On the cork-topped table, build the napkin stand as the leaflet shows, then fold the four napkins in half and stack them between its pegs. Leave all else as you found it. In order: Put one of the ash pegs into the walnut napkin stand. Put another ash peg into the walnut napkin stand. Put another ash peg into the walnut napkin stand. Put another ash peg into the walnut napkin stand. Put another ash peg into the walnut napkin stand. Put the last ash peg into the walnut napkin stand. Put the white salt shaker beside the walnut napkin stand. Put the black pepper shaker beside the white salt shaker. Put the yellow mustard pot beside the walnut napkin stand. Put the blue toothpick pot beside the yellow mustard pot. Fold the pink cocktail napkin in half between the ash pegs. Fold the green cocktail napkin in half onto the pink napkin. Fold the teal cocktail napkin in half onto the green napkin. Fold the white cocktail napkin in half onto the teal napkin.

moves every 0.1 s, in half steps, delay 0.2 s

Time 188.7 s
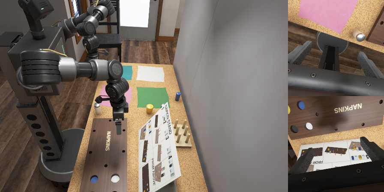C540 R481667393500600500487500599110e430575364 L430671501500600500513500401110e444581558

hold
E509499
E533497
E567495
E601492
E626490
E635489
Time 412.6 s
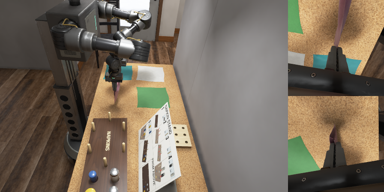C540 R463698494500600500400500504002e502603456 L465698545500600500400500504002e508603579

R532486497500492500500 L520484497500492500500
R538484497500492500500 L524482497500490500500
R544480496500490500500 L528480497500490500500
R548476498500490500500 L530478497500490500500
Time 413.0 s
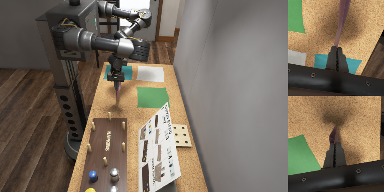C540 R468695494500600500400500501002e502599451 L468695545500600500400500501002e509600582

R550476498500488500500 L532476497500490500500
R552476498500488500500 L530476495500488500500
R552476496500488500500 L532476495500488500500
R552476496500490500500 L532476495500488500500
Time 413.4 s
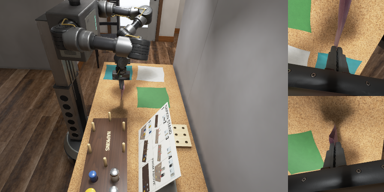C540 R477691493500600500400500494002e501594445 L474691544500600500400500494002e509595585

R552476498500490500500 L532476495500488500500
R552478498500490500500e495468484 L530478495500488500500
R552478498500488498500 L532478497500488500500
R550478498500488498500 L532478495500490500500
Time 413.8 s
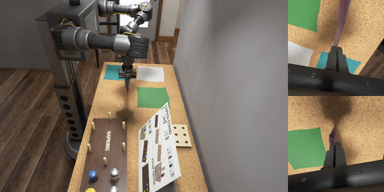C540 R487687493500600500401499486002e499588441 L480687543500600500401500486002e509590589

R550476500500488500500 L532476495500490500500
R552476498500488500500 L532476495500488500500
R552476498500488500500 L532476495500488500500
R550476498500490500500 L532476493500488500500
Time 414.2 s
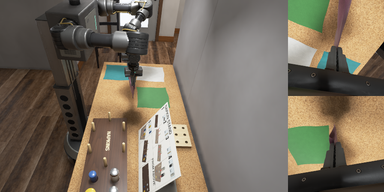C540 R496682492500600500402500479002e499584439 L486682542500600500402500479002e509586591

R548478500500490500500 L530478493500490500500
R544480500500490500500 L526480495500490500500e496478502
R536482501500492498500 L522484495500492500500
R528486499500494498500 L518486497500494500500
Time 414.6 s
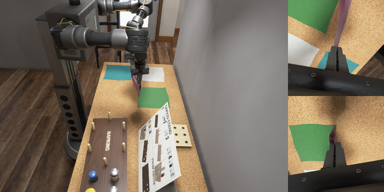C540 R506678492499600500404499472002e498580439 L492678541500600500404500472002e509583593

R520490499 L512490498500496500500
R512494500500496500500 L508494498
hold
hold
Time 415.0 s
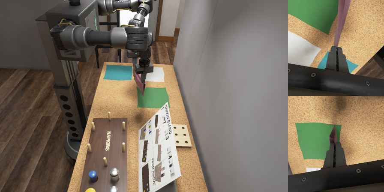C540 R511675492500600500405500468002e498579439 L495676540500600500405500468002e509580593

hold
R500500500
B500500495
B500500485
B500500473
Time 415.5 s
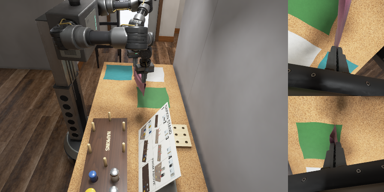C540 R512675491500600500405500468002e498579439 L495675539500600500405500468002e509580593

B500500462
R498500494 B500500451
B500500442
B500500434
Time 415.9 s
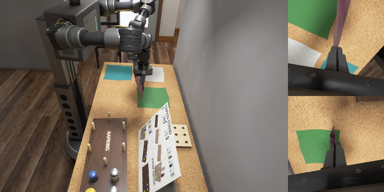C540 R508675482500600500403500476002e491579432 L496675531500600500403500476002e513580585

R500500498500502500500 L500500498 B500500428
B500500423
B500500419
L497498499 B500500419
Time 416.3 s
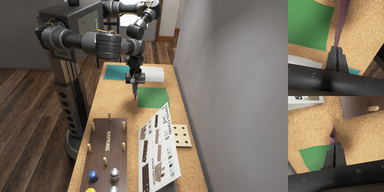C540 R494675457500600500400500499002e464579411 L493675508500600500400500499002e522580554

R497498499 B500500419
B500500422
B500500426
B500500432
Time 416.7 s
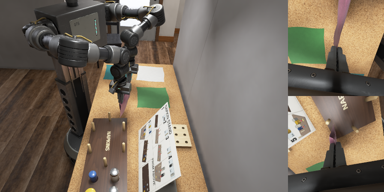C540 R473675435500600500402500522002e434579398 L485675485500600500402500522002e524580524

R501500502 B500500439
B500500448
B500500457
B500500469
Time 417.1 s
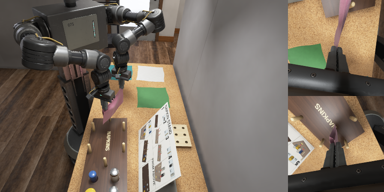C540 R455675423500600500408500540002e409579393 L475675469500600500408500539002e520580500

R503500503 L501500504 B500500480
hold
R504498504 L504500504
hold
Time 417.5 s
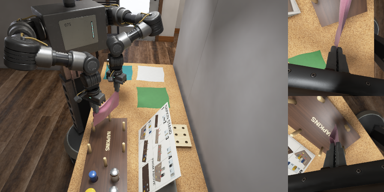C540 R448675419500600500411500546002e400579392 L470675464500600500411500545002e518580492

L501500501
hold
hold
hold
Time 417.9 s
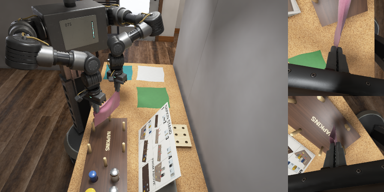C540 R448675419500600500411500545002e401579392 L471675465500600500411500545002e518580492

hold
hold
hold
hold
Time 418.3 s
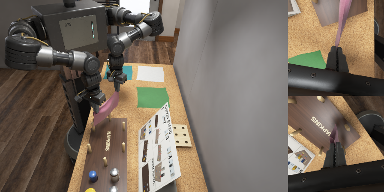C540 R448675419500600500411500545002e401579392 L471675465500600500411500545002e518580492

hold
hold
hold
hold
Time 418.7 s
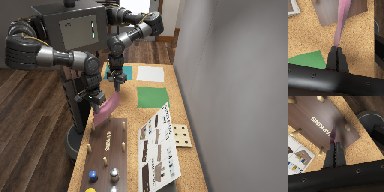C540 R448675419500600500411500545002e401579392 L471675465500600500411500545002e518580492

hold
R500500497500498500500 L497500497500498500500
R500500492500494500500 L494498495500496500500
R502500483500490500500 L488498489500492500500
